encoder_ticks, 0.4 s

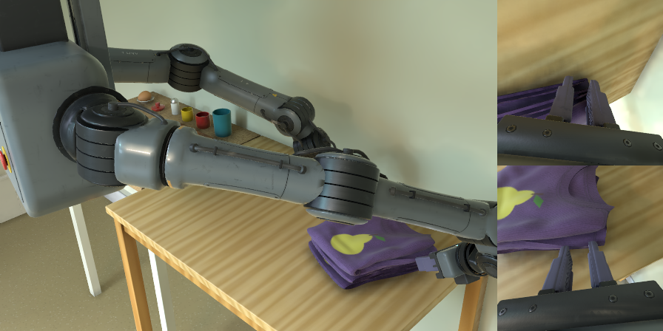R joints 79 45 -118 40 -35 71 -150, 595 -398 51, 10 78 -62, 99 -13 0, 25. L joints 81 -7 -108 56 -37 -10 49, 624 -169 44, 42 -40 -81, 86 -12 50, 22. Torso joints 527. Base. Camera -162 -980 777, 45 76 -47, 85 -53 -5
2952,2561,702,2503,1655,2855,346,25,2973,1973,817,2685,1623,1933,2601,22,527,0,0,2048

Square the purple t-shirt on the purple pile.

2954,2566,716,2527,1649,2832,349,29,2978,1963,798,2679,1632,1942,2616,22,527,0,0,2048
